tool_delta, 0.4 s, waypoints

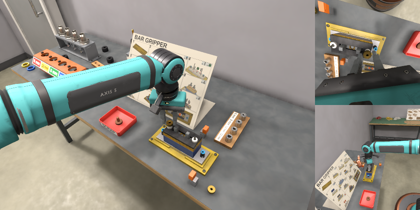R -5 542 498, 0 100 0, -97 0 22, 28. Camera 666, -6 68 73, 100 9 0

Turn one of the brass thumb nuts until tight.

R500500500500500390500
